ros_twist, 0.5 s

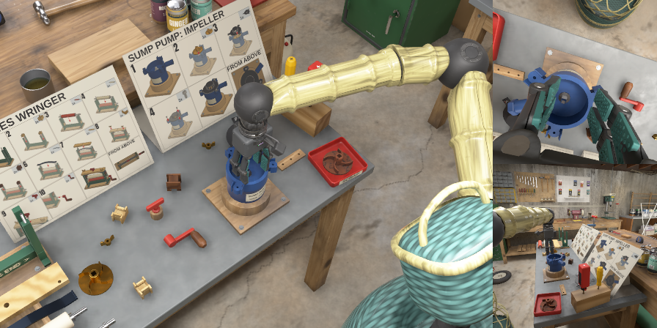R 641 -11 186, 0 -1 -100, -13 99 -1, 52. Base. Camera -73 480 1371, 49 -33 -80, -52 -85 3

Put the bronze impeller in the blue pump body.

twist: {linear: {x: 0.003, y: 0.237, z: -0.009}, angular: {x: 0.00, y: 0.00, z: 0.00}}
gripper: {position: 0.052}
cmd_vel: {linear: {x: 0.000, y: 0.000}, angular: {z: 0.000}}
